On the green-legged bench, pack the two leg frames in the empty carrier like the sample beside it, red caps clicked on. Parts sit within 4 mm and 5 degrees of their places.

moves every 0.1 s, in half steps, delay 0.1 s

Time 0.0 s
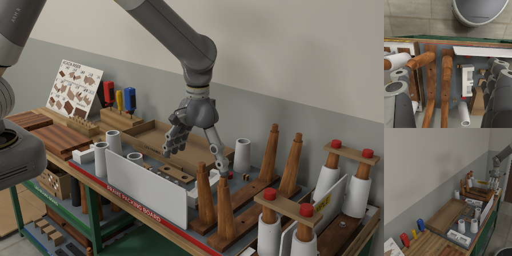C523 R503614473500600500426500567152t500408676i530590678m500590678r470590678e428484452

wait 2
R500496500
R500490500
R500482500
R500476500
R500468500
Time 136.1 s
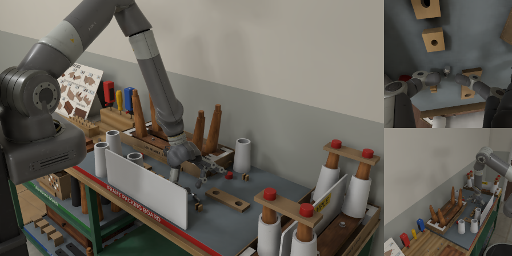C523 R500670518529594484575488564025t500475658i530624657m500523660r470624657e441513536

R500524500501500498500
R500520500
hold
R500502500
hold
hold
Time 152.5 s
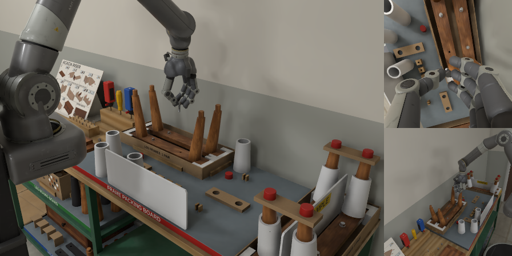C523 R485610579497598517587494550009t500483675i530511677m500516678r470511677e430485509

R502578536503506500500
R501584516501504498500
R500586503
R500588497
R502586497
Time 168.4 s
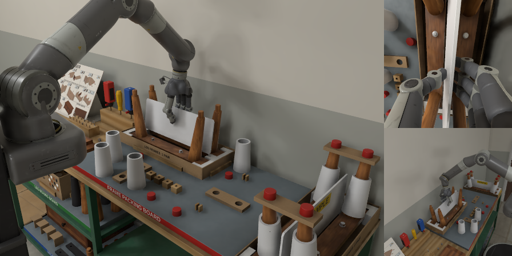C523 R479636609489599500567507574000t500487676i530511678m500510678r470510679e441515537

R500482500
hold
hold
hold
hold
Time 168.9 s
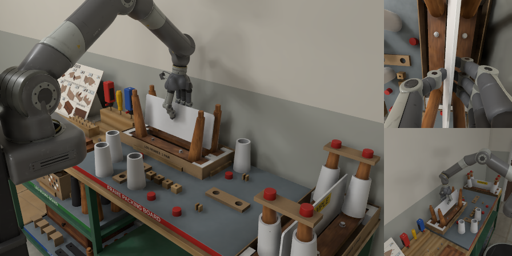C523 R479633609489599500567507574000t500487676i530511678m500510678r470510679e441514537

R498502499504500498500
R497506498511500495500
R493506495516500494500e491470481
R493504495518500496500
R495506497516498494500
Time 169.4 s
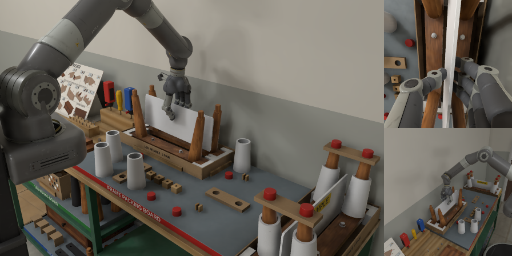C523 R478635608492599511567497574000t500487676i530511678m500510678r470510679e440509533

R497506498513498495500
hold
R498500499
hold
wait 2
R500508500
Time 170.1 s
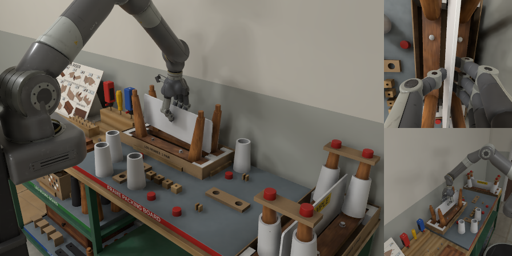C523 R478635608494598516566491574000t500487676i530511678m500510678r470510679e440507531

R500516503
R500518503
R500518500
R498518499
R500518500
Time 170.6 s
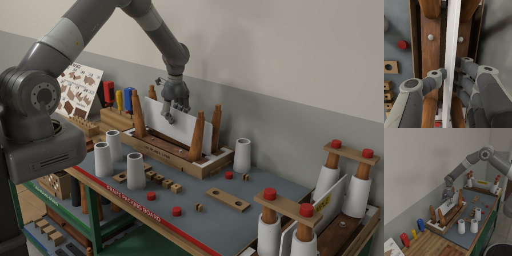C523 R478640608494599516566492574000t500487676i530511678m500510678r470510679e441509533

R500516500
R501516498
R500516497
R500516500
R499518502498500499500
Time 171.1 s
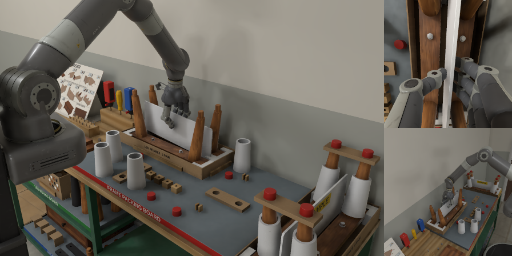C523 R478644608494598516566492574000t500487676i530511678m500510678r470510679e442511534

R496518502496500495500
R494522505495500494500
R493522507495500494500
R496514502496500495500
hold
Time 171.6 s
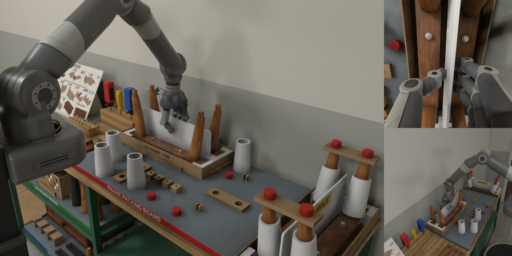C523 R477650609498599513566492575000t500487676i530511678m500510678r470510678e439515538

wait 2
R500504500t500506497i500495498m500495498r500496498
Rt500502499i500498499m500498499r500499499
Rt500499500i500501500m500501500r500501500
Rt500498500i500502500m500502500r500502500
Rt500497500i500503500m500503500r500503500
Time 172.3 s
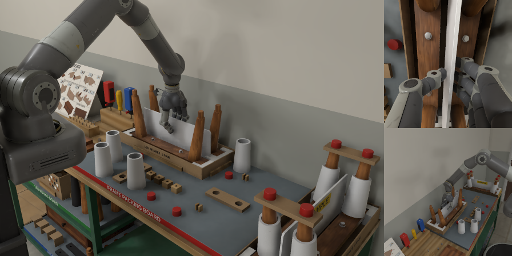C523 R476650609499599512566491575002t500486676i530512678m500512678r470511678e438515538

Rt500496500i500504500m500504500r500504500
R500500500t500488500i500511500m500511500r500512500
Rt500482500i500517500m500516500r500516500
Rt500476500i500518500m500522500r500517500
Rt500477500i500520500m500519500r500524500
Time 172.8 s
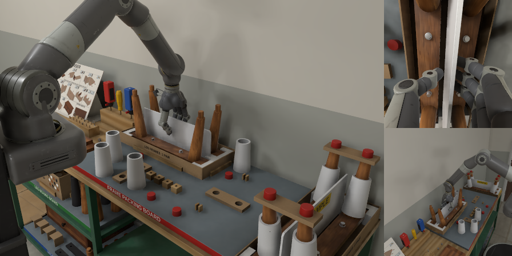C523 R476650609499599512566491575030t500472676i530526678m500525678r470525678e438515539

Ri500516500m500517500
hold
Ri500505500
hold
hold
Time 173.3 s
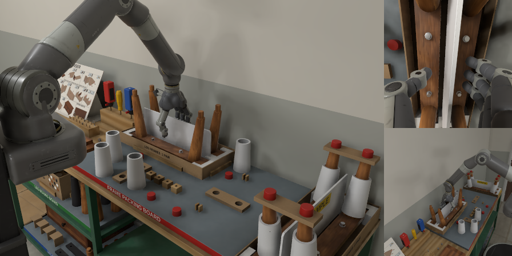C523 R476650609499599512566491575070t500453676i530545678m500545679r470546678e438515539

R500500500
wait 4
R500502500
hold
R500498500
R500480500
R500458500
R501434498
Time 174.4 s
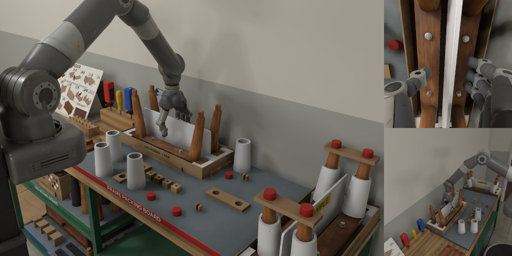C523 R476647610499599512566491575070t500453676i530545678m500545679r470546678e438513537

R506420495498496499500
R531424480498484496500
R558436467497470493500
R576446456497462493500
R580452454496458492500
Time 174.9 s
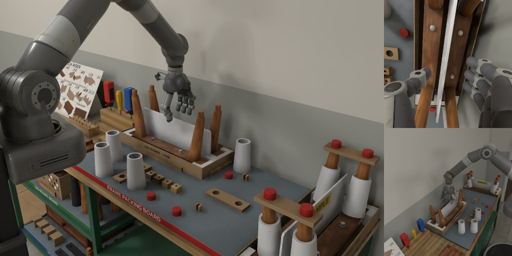C523 R483630606501599512556490582070t500452676i530545678m500545679r470546678e437504530

R580456454496456492500
R580456454496458492500
R581456452497458490500
R582456450497458490500
R581456452497458490500
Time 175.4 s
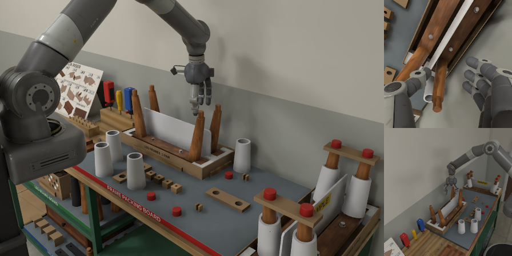C523 R506617593505599510517489598070t500452676i530545678m500546679r470546678e446501519

R581456452497458490500
R580456454497458490500
R581456452497458490500
R581460452497456490500
R581472452497458490500
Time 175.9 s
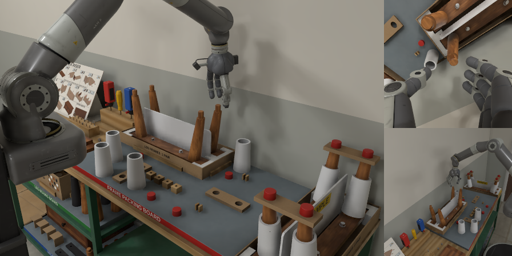C523 R531603578510599510471493596070t500452676i530545678m500546679r470546678e456500507

R572504458496462492500
R560538464497468493500
R537568480499480494500
R516580492500492497500
R504584498
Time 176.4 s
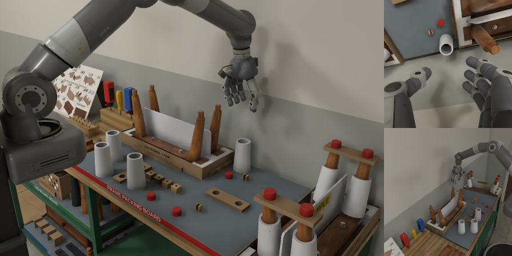C523 R546609569512599511446497584070t500452676i530545678m500546679r470546678e464506504

R500584500501500498500
R498582499
R498576499
R499560502
R499546502
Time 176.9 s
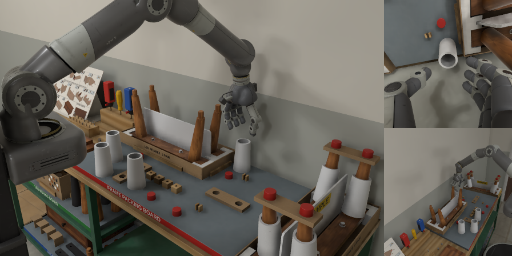C523 R546634569513599512445497583070t500452676i530545678m500546679r470546678e471517507

R498524499
hold
R500498500
hold
R500504500
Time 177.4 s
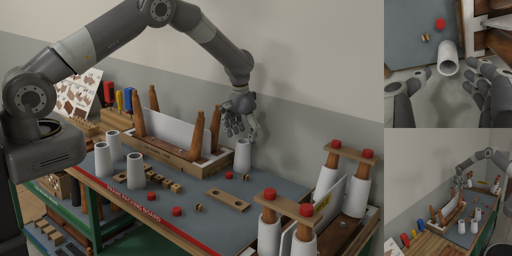C523 R546638569513598512445497583070t500452676i530545678m500546679r470546678e472518508

R500514500
R500528500
R500536500
R500534500
R500526500
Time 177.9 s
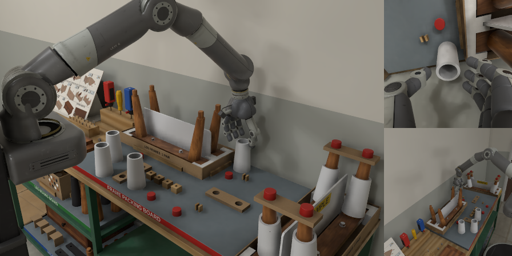C523 R546644569513598512445497583070t500452676i530545678m500546679r470546678e474522509

R500522500
R500512500
hold
hold
hold
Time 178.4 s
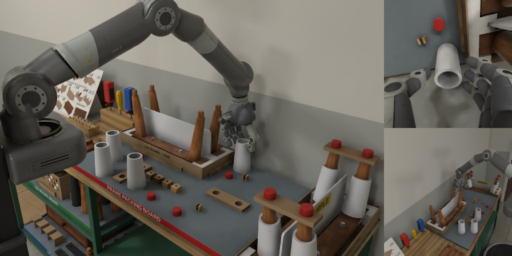C523 R546648569513598512445497583070t500452676i530545678m500546679r470546678e474524509

hold
Rt500509500i500491500m500491500r500491500
Rt500502500i500499500m500499500r500499500
Rt500506499i500497499m500497499r500497499
Rt500506500i500495500m500494500r500494500
Rt500505500i500495500m500495500r500495500
